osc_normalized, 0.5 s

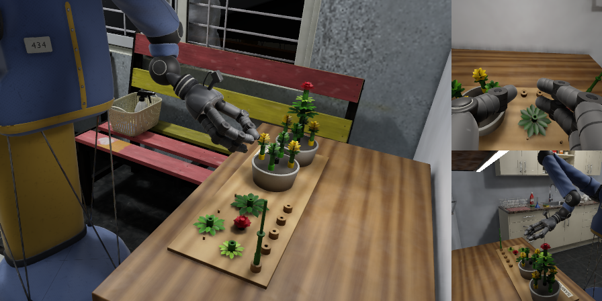R 739 151 175, 87 23 -44, 25 -97 0, 28, tips 0 -26 176, 15 24 178, -15 25 178. Base. Camera 1231 -528 571, -56 69 -46, 75 66 8

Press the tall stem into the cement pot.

[0.347, -0.588, -0.002, 0.049, -0.213, -0.068, 0.75, 0.000, 0.046, -0.011, 0.000, -0.031, -0.008, 0.000, -0.032, -0.008, 0.000, 0.000, 0.000]
